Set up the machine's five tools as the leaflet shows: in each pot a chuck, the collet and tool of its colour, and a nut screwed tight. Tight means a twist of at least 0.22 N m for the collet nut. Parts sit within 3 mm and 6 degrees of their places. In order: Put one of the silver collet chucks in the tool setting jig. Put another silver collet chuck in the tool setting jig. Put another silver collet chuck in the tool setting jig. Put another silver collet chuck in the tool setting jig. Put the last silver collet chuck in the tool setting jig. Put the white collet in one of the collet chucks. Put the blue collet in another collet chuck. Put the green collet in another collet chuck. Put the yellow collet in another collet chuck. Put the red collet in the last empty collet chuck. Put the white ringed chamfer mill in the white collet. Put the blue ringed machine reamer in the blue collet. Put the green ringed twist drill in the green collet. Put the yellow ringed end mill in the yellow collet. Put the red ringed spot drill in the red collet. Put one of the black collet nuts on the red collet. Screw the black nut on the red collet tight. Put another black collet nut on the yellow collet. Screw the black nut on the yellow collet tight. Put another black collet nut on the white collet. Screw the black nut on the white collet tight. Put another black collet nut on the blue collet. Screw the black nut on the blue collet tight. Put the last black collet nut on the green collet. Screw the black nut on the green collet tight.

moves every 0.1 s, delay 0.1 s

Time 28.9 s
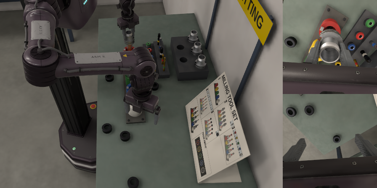C551 R499719398499600500590501457110e430631381 L480751557500600500588500548040e487643622

L499521500e499515498
L498515500e500510498
L499508500e502505498
L499504500e503502498
L499503500e502501499
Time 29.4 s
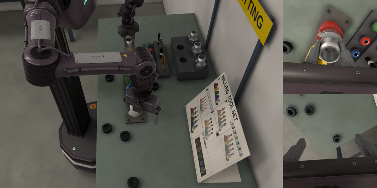C551 R499719399499600500590501457110e430631381 L480763557500600500588500548040e488650620

L499502500e502502496
L499502500e502502497
L499500500499500499500e500500499
hold
hold
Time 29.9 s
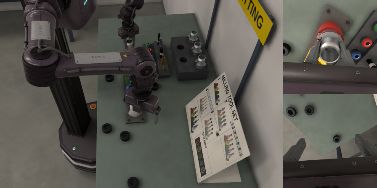C551 R499719399499600500590501457110e430631381 L480766557500600500588500547040e489651619

L499496500
hold
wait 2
L499500500500500500517
hold
hold
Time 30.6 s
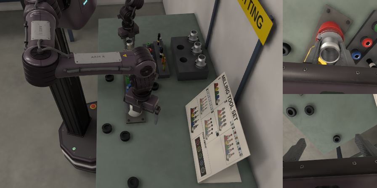C551 R499719399499600500590501457110e430631381 L480766557500600500588500547040e489651619

L499501500
hold
L499500501
hold
hold
L499485501
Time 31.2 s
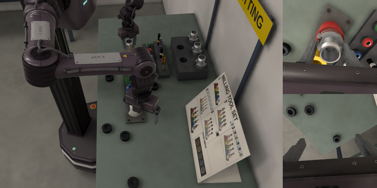C551 R499719398499600500590501457110e430631381 L480766557500600500588500547057e489652619

L500471503
L508468511500503500500
L516472521500506500500
L526483531500509500500
L533494539500512500500
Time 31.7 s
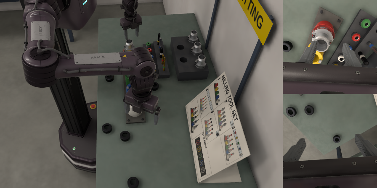C551 R499719398499600500590501457110e430631381 L485752563500600499591500542057e481644626

L536499542500513500500
L535500542500513500500
L535500541500513500500
L535499541501512500500
L536498541501512499500
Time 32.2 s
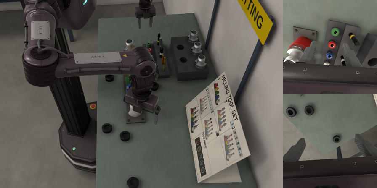C551 R499719399499600500590501457110e430631381 L507752588500600500599500516057e468638633

L535499541500513499500
L535499540500513499500
L535499541500513500500
L535499541500513500500
L534499540501512499500e521500492
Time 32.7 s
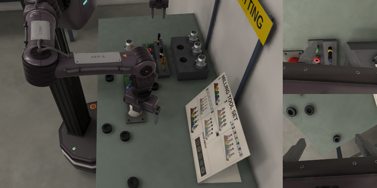C551 R499719399499600500590501457110e430631381 L526752608500600499600500494057e469638633

L534499540501512499500
L534498538501512499500
L526499531500510500500
L519498522500507500500
L509498512
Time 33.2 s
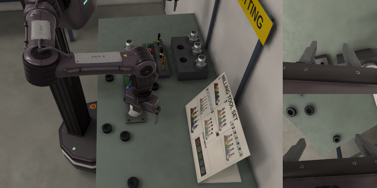C551 R499719399499600500590501457110e430631381 L544752629500600499596500472057e482639626

L501499503501501499500
hold
hold
hold
L499499499
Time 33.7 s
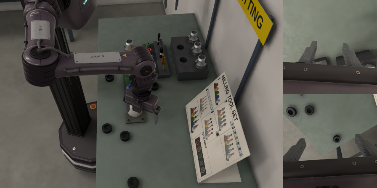C551 R499719399499600500590501457110e430631381 L544751630500600500596500471057e482640626

B501499495
B505496482
B511492465
B515489450
B517487442
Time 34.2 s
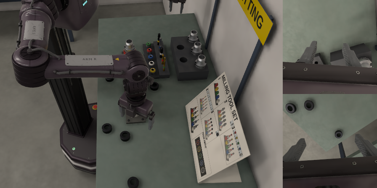C551 R492718390499600499587500450110e425631378 L555752617501600499593499464057e490640620

B517486442
B515488449
B510491462
B505495480
hold
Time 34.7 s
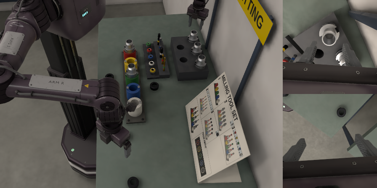C551 R473720367499600501576501435110e402631369 L577751578500600500585500447057e516639592

hold
hold
hold
hold
hold
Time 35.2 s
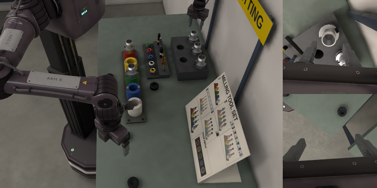C551 R474719369499600500576501435110e403631369 L578752580500600500585500448057e516640592

hold
hold
hold
L499501501
L499509502
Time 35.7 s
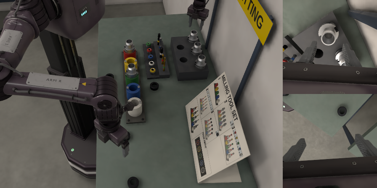C551 R473719368499600500576501435110e403631369 L577752580500600500585499447057e516640592

L498518503
L497527504
L497531503
L498526501
L499518500
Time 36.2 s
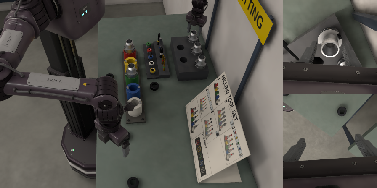C551 R473719368499600500576501435110e403631369 L577766581500600500585500447057e520646586

L499509500
hold
hold
L498498500500500500472
hold
L499499500
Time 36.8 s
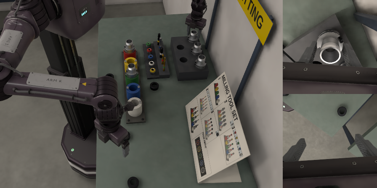C551 R473719368499600500576501435110e403631369 L577768581500600500585500447057e520648585

hold
hold
hold
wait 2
L498485500
L498469500
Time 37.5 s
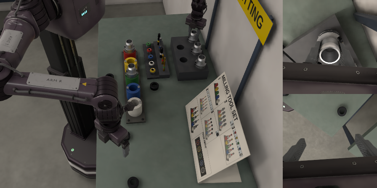C551 R474719368499600500576501435110e403631369 L577767581500600500585500447039e520647586

L500453500
L499444498
L496453495
L494471492
L492484488
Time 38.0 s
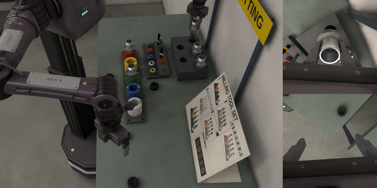C551 R473719368499600500576500435110e402631369 L575747580500600500585500447039e513638595

L491488484
L483487475
L475484466
L469482459
L467480457
